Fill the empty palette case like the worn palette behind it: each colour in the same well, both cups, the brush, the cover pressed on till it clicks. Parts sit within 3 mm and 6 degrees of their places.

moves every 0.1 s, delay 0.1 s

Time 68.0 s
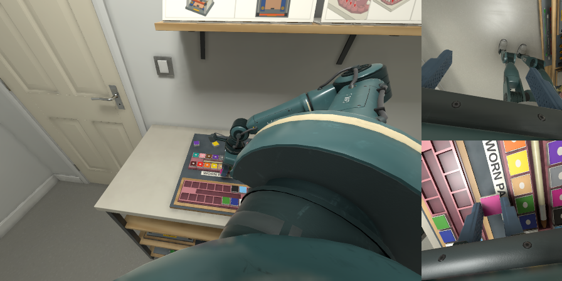C541 R516634350481598496517507598027e584537335 L384562209501600500562500579110e414501140 E448541

R505503474498497500500
R503503487
hold
hold
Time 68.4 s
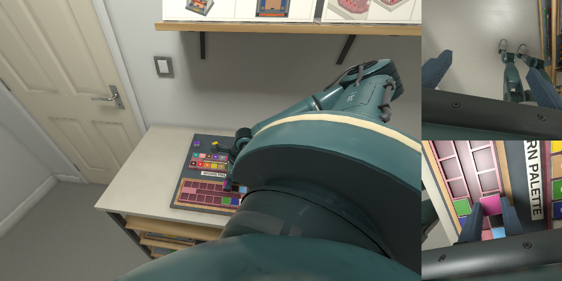C541 R518635338482598493513509599027e586535333 L384562209501600500562500579110e414501140 E448541

R500500500
R500501500
R500506499500500499500
R501511499500500498500
R501510499
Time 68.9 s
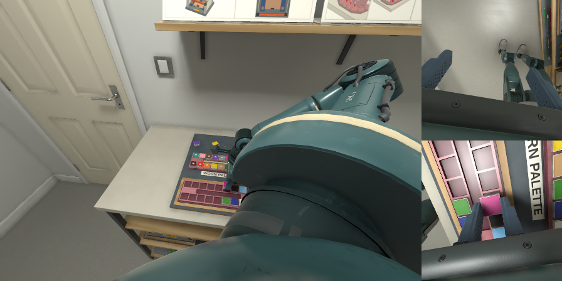C541 R518636338482598493513509599027e585535334 L384562209501600500562500579110e414501140 E448541

R500507500
R499504502501500501500
R498502503503500502500
R500503501507500505500
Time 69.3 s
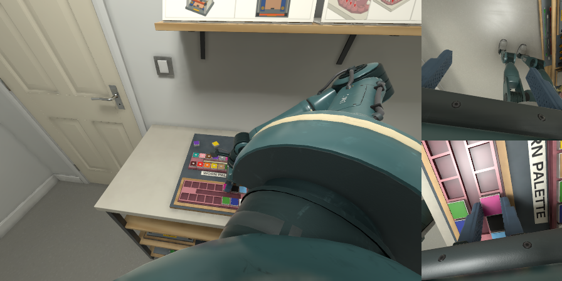C541 R518640338483598493513509599027e584537335 L384562209501600500562500579110e414501140 E448541

R501505500510500507500
R501504500507500505500
hold
hold
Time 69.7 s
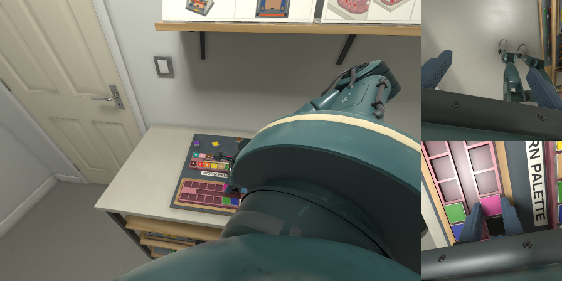C541 R518641338476597503513500599027e585536334 L384562209501600500562500579110e414501140 E448541

hold
R500500500500500500510
R500500500500500500508
hold
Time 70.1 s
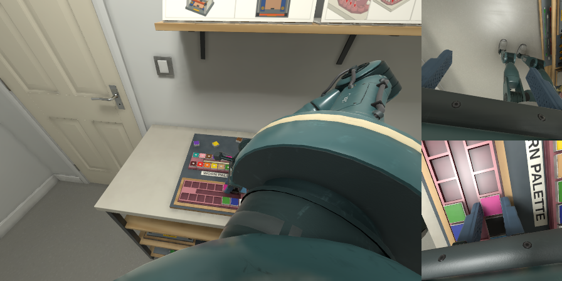C541 R518641338476597503513500599033e585536334 L384562209501600500562500579110e414501140 E448541

hold
R500499500
R500493500e504498496
R500487503e508497492
R498487513501497499500e504496496
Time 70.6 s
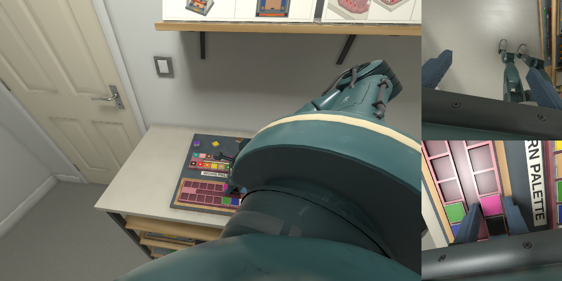C541 R518640338476597503513500599035e586535333 L384562208501600500562500579110e414501140 E448541

R496492526502493498500e498501502
R494497540502489496500
R492499550502487494500
R492499553502486494500
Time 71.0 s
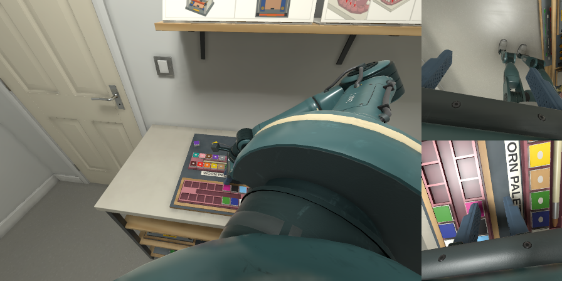C541 R517636348479598503504497600035e585536334 L384562209501600500562500579110e414501140 E448541

R492499554502486494500
R492499555502486494500
R492500554502485494500
R492500554501485495500
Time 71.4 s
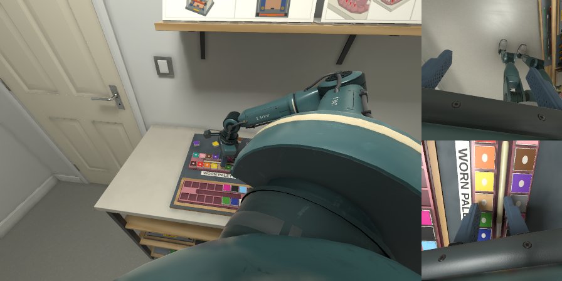C541 R514636371487599502484496599035e577543340 L384562209501600500562500579110e414501140 E448541

R492500554501485495500
R493500550501486494500
R494500544501486494500
R496501535501488495500
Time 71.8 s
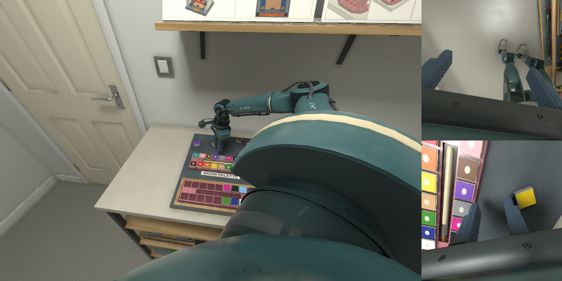C541 R510636393495600500463498593035e564551347 L384562209501600500562500579110e414501140 E448541

R497501525501490496500
R499501513
hold
R501500501
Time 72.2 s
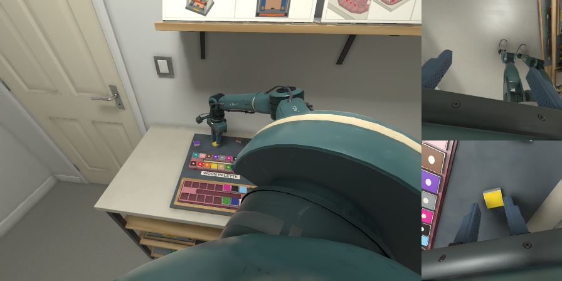C541 R509636404500600499450500587035e554555350 L384562208501600500562500579110e414501140 E448541

hold
R500502501
R500508501
R500514501500499500500
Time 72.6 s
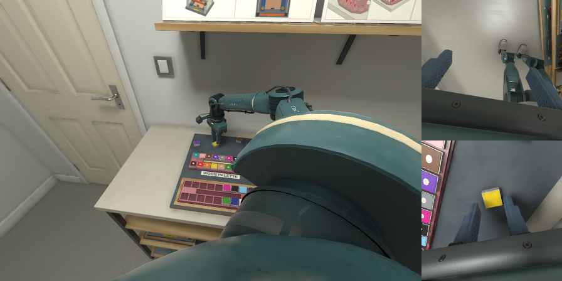C541 R509637404500600500451500587035e554555350 L384562209501600500562500579110e414501140 E448541

R499515501
R500513500
R500508500
hold
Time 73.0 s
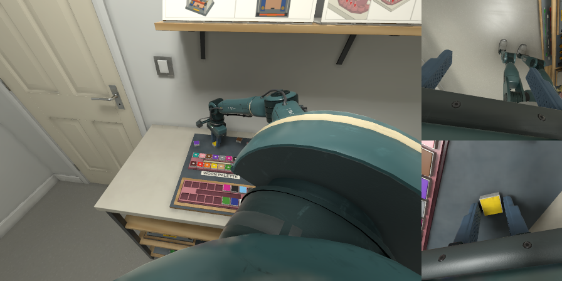C541 R509643404500600500450500586035e551558350 L384562209501600500562500579110e414501140 E448541

hold
R500499500500500500465
hold
hold
hold
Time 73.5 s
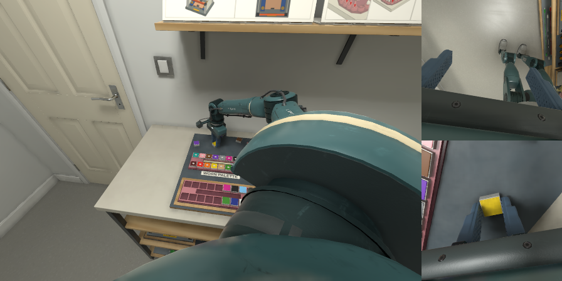C541 R509643404500600500450500586028e551558350 L384562209501600500562500579110e414501140 E448541

R500499500
R500491499
R500483497
R499481488500503500500e514486499
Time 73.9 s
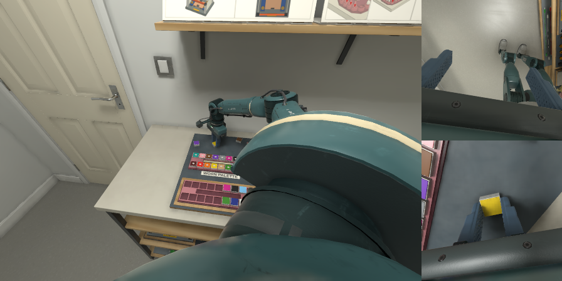C541 R509641404500600500450500586027e552558350 L384562208501600500562500579110e414501140 E448541

R498485476499506499500
R496491461498509498500
R495497450497512498500
R495500445497513498500
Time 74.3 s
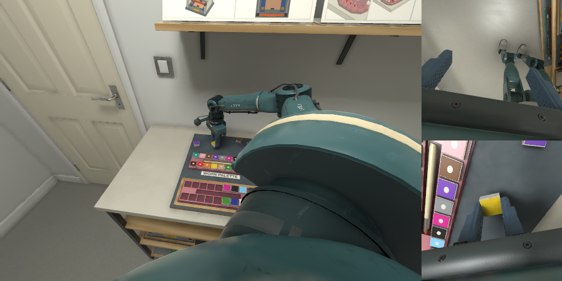C541 R508635395501600499456501590027e559553349 L384562208501600500562500579110e414501140 E448541

R495500445497513498500
R495500444498512498500
R494501444498512498500
R494501444497513498500
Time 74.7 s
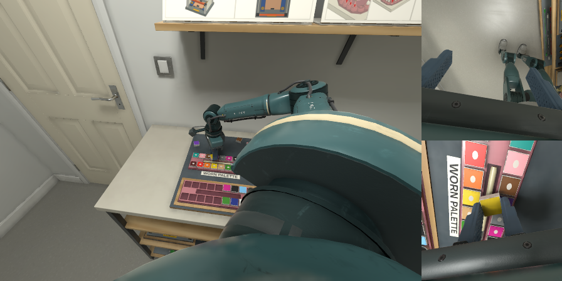C541 R506635372504600497474504596027e566550346 L384562208501600500562500579110e414501140 E448541

R495500445497513497500
R495500445498513497500
R495501445498512497500
R495500449498512497500
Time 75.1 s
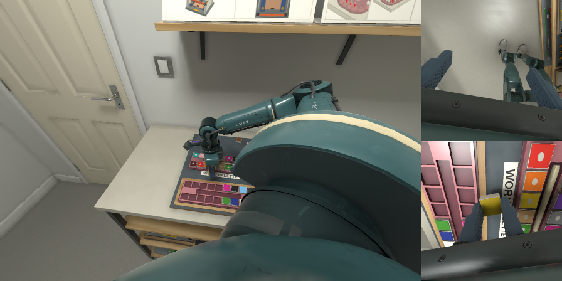C541 R503635349506600493492507599027e568550346 L384562209501600500562500579110e414501140 E448541

R496500455498512497500
R497502466499511498500
R497504476499509498500
R498503487499505499500e495500503
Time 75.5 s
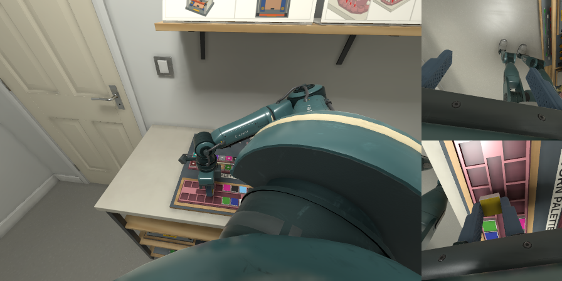C541 R501635330508599491509509599027e565553346 L384562209501600500562500579110e414501140 E448541

Re497498502
R500500500
hold
hold
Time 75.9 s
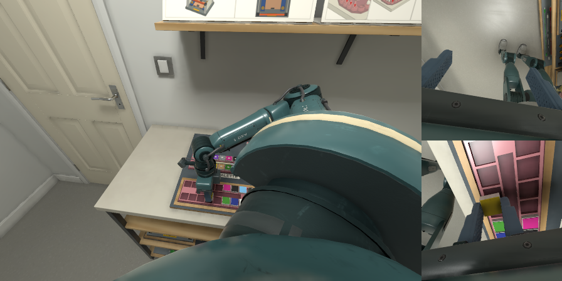C541 R501636327508599489514509599027e564553347 L384562209501600500562500579110e414501140 E448541

hold
R500505501
R500510501500500499500
R499511501
R499507501501500500500
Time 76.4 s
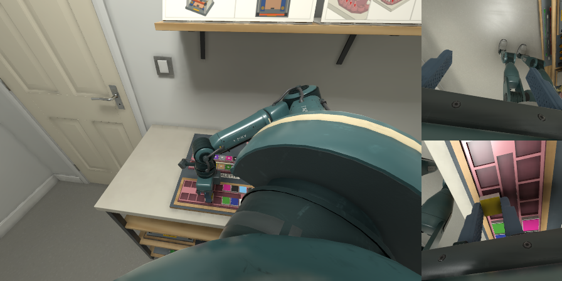C541 R501638327509599489514509599027e563554347 L384562209501600500562500579110e414501140 E448541

R499504501502500501500
R499502502503500502500
R499504501507500505500
R501505500509500507500
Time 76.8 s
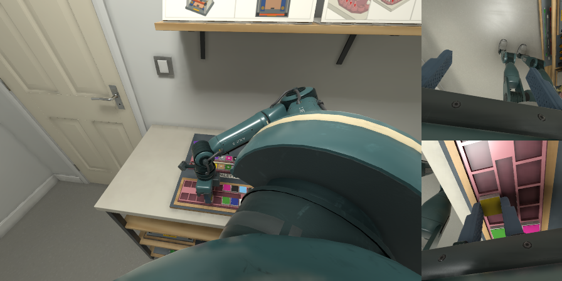C541 R500640327508599492513507599027e562555347 L384562209501600500562500579110e414501140 E448541

R501504500507500506500
hold
hold
hold
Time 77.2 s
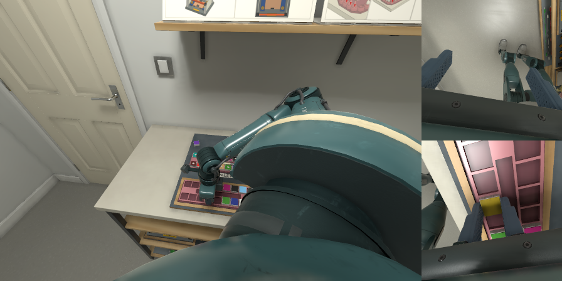C541 R501642327500600501513499599027e565554346 L384562209501600500562500579110e414501140 E448541

R500500500500500500510
R500500500500500500508
hold
hold
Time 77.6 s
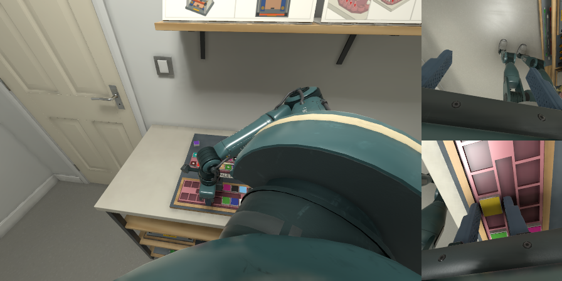C541 R501642327501600501513499599035e565554346 L384562209501600500562500579110e414501140 E448541

R500496500
R500489501
R498486508
R495488520500498500500
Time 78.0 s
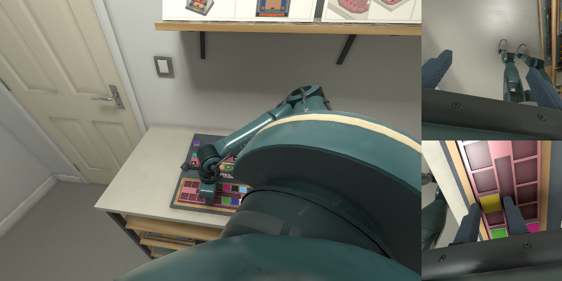C541 R501639328501600501513499599035e565553346 L384562209501600500562500579110e414501140 E448541

R493493534500497500500
R490497546500495500500
R488499554500495500500
R487500556500494500500
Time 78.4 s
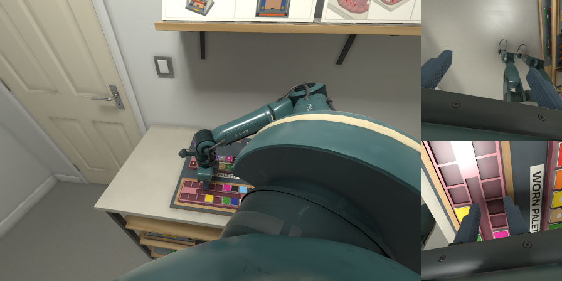C541 R497636343501600500508499600035e566551346 L384562209501600500562500579110e414501140 E448541

R488500556500494500500
R488500555500495501500
R487499555501495501500
R488500555501494500500
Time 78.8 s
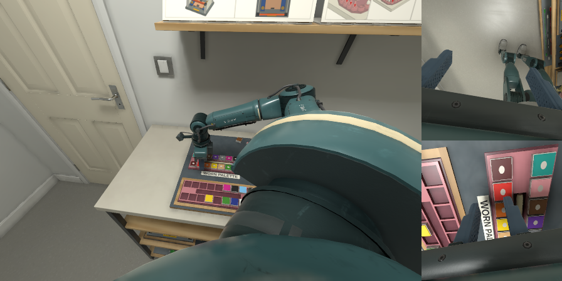C541 R492636366501600500500500600035e560553348 L384562209501600500562500579110e414501140 E448541

R488500556501494500500e472505507
R488500556501495500500
R488499554501495501500
R489500549500494501500
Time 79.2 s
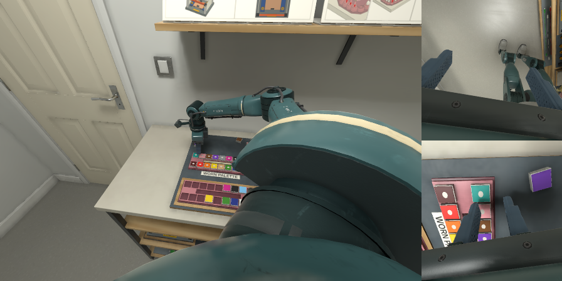C541 R487637390501600500492500600035e548556351 L384562209501600500562500579110e414501140 E448541

R491501540501495500500
R493501531501496500500
R496501520501497500500
R499501509
